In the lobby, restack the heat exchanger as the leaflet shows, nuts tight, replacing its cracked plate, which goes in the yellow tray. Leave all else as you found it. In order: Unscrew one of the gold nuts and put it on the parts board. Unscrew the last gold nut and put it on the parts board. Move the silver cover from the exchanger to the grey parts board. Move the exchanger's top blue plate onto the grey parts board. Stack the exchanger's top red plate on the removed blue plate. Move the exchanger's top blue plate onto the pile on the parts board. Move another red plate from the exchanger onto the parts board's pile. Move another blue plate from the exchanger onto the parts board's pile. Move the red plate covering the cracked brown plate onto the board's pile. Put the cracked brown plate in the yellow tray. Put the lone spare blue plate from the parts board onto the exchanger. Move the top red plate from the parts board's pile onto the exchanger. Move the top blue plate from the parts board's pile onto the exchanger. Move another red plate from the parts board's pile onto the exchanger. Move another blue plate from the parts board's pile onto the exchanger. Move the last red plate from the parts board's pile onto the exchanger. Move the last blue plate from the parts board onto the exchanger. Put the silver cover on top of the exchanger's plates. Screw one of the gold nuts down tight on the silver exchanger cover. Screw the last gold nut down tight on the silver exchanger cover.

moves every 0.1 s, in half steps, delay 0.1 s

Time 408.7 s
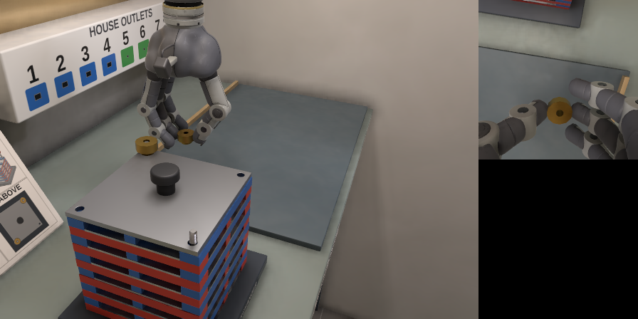C531 R483577409500600500403500525025t500476675i530520677m500524679r470520677e573476387

R502400482498480500500
R505414464498462498500
R505432444500442498500
R506460432500430498500
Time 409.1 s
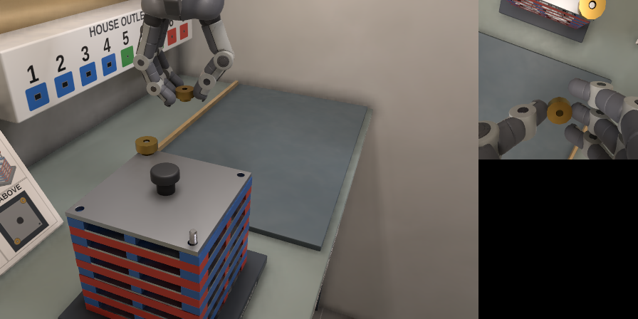C531 R484555401500600500400500495025t500476675i530519677m500524679r470520677e579467379

R508484428500424498500e515486489
R508498428500422498500
R508500428498422500500
R506498426498422500500
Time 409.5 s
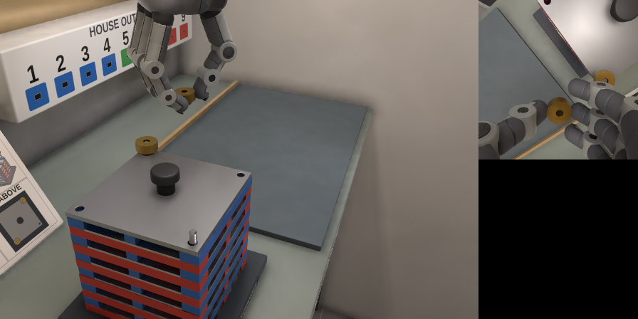C531 R486553385500600500420500439025t500476675i530519677m500524679r470519677e582464377

R506498426500422500500
R506500426500422500500
R508498428498422498500e504498500
R508498428498422498500e502500502
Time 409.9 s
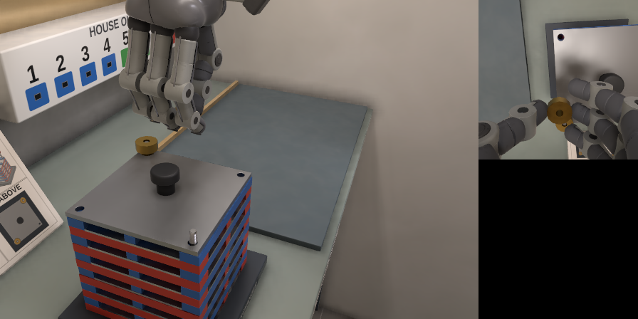C531 R487552371500600501462501407025t500476675i530519677m500524679r470519677e583462375

R508500428498422500500e500500498
R508498426500422500500e498500498
R508498426500422500500
R506498428498422500500
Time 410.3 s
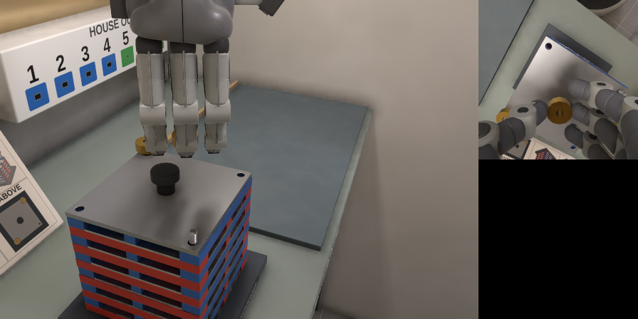C531 R489552353500600501530501404025t500476675i530519677m500524679r470519677e583462374

R506500428498422500500
R508498428500422500500
R508500428500424500500
R506504436498434500500
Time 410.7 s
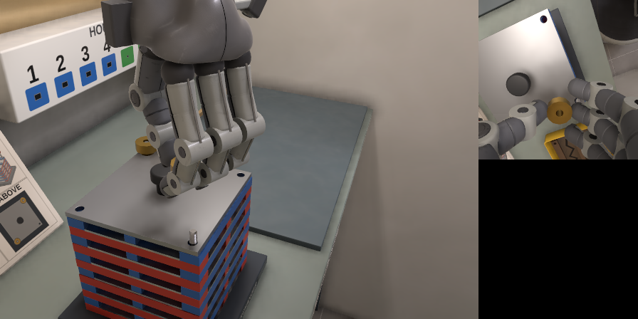C531 R491552339500600500574500433025t500476675i530519677m500524679r470519677e581462374

R504512448498444500500e479514506
R505520466500464500500e483514509
R503520484500484500500
R501512494498494500500
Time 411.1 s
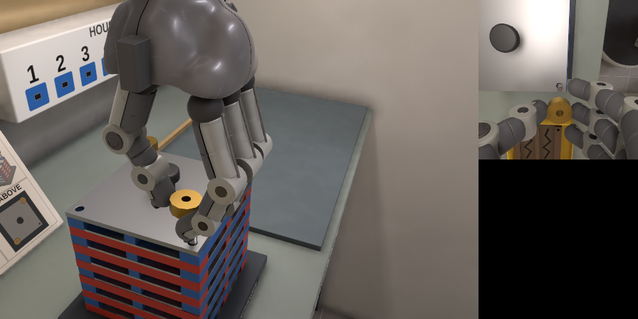C531 R492556328500600500593500464025t500476675i530519677m500524679r470519677e577465374

R500504500
hold
hold
R507510513500510500500
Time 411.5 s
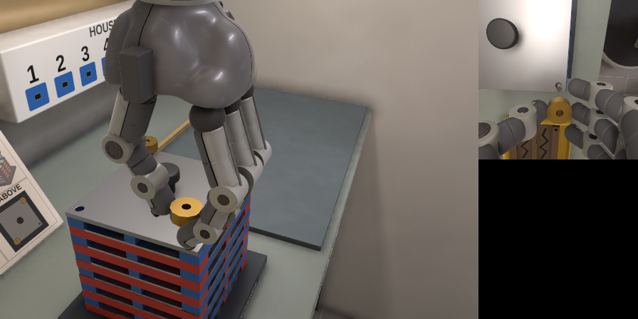C531 R492556328500600500593500464025t500476675i530519677m500524679r470519677e577465375

R510520523500518500500
R508518519500512500500
R503514506
R500514500
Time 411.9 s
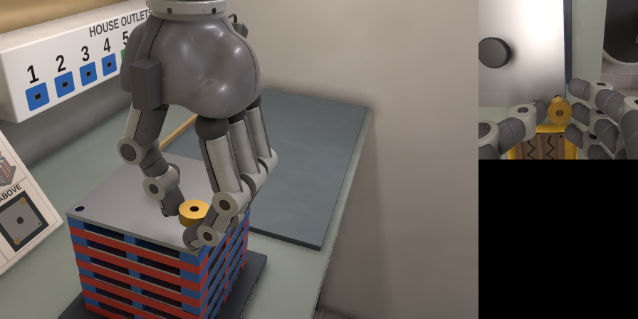C531 R493560332500600500590500457025t500476675i530519677m500524679r470519677e578465376

R498512500
R500510500
R502510500
hold
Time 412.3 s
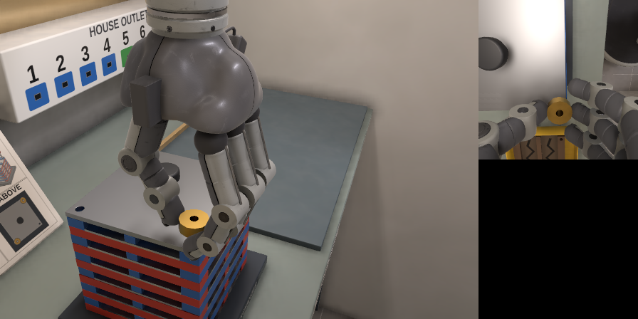C531 R493563332500600500590500457025t500476675i530519677m500524679r470519677e577466377

hold
R500500500
hold
hold
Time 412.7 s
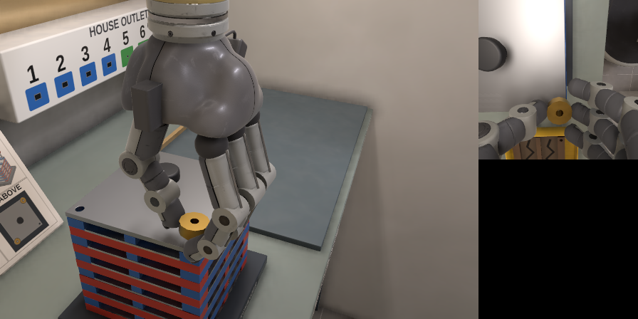C531 R493563332500600500590500457025t500476675i530519677m500524679r470519677e577466377

hold
hold
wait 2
R500506500t500507498i500498499m500491497r500498499
R500512500500504500500t500512497i500495499m500488496r500495499
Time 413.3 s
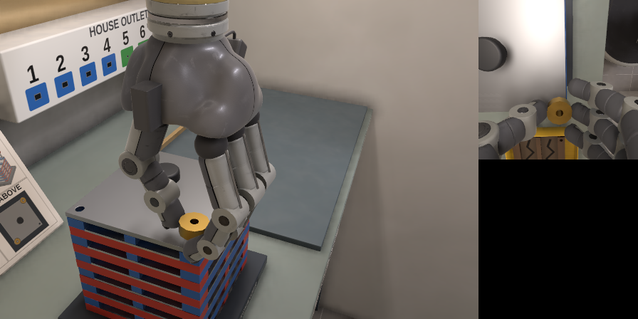C531 R493564332500600500590500457024t500476675i530519677m500524678r470519677e577467377

R500510500500524500500
R502504500502548500500t500512496i500496499
R502504500502574500500m500487496r500498499
R504504500500592500500e506486480
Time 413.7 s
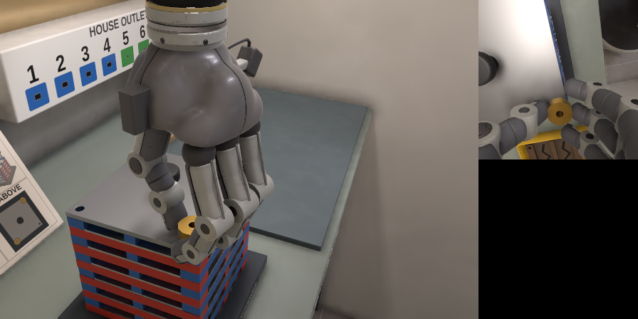C531 R493565332500600500576500435023t500478675i530515676m500524678r470515676e577466375

R504504500500602500500
R504504500500604500500
R502504498500604500500
R502502500500604500500
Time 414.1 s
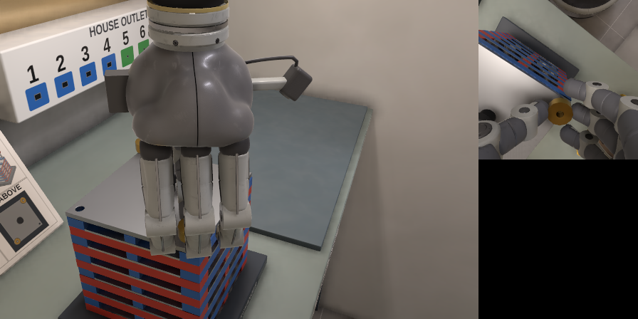C531 R493565332500600500499500400023t500478675i530514676m500524678r470514675e578461368

R502502500500604500500e504486474
R502504498500604500500
R502502498500604500500
R502502498500604500500
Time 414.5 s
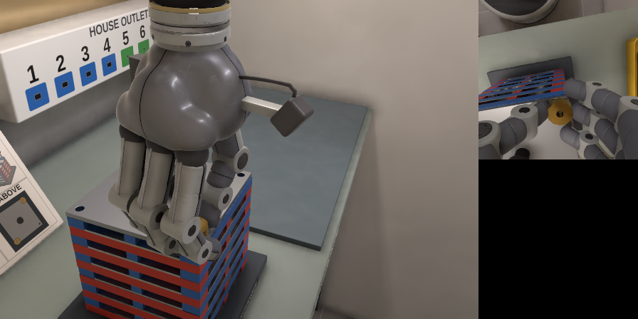C531 R494565332500600500436500423023t500478675i530514676m500524678r470514675e579458363

R500502498500604500500
R500502500500604500500e502492476
R500502500500604500500
R500502500500602500500
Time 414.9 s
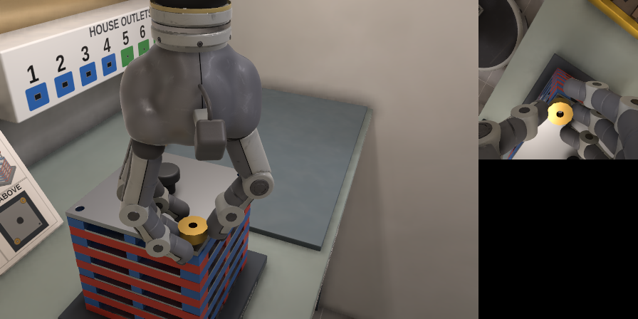C531 R494565331500600500400500503023t500478675i530514676m500524678r470514675e581455355

R500502500500602498500
R500502500500604498500
R500502500500604500500
R500502502502602500500e501496484
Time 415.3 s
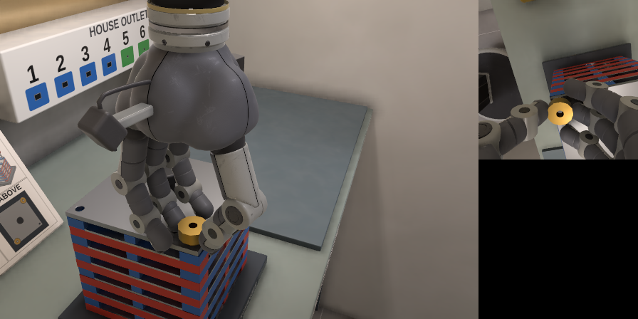C531 R494565331500600500426500567023t500478675i530514676m500524678r470514675e581454351

R500502502500602500500
R500502502500604500500
R500502502500602500500
R500502502500602500500
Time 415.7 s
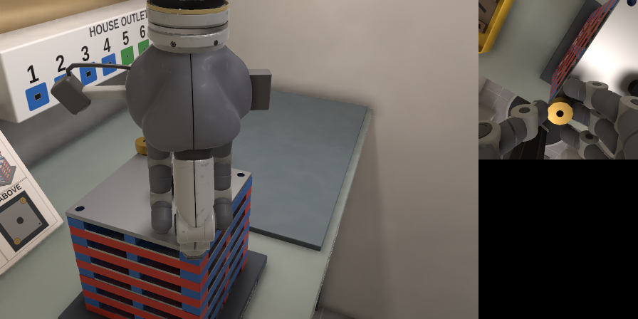C531 R493565331500600500495500600023t500478675i530514676m500524678r470514675e581453347

R502502502500604500500
R502502502500604500500
R502502502500602500500
R502502502500598500500t500508497m500490497
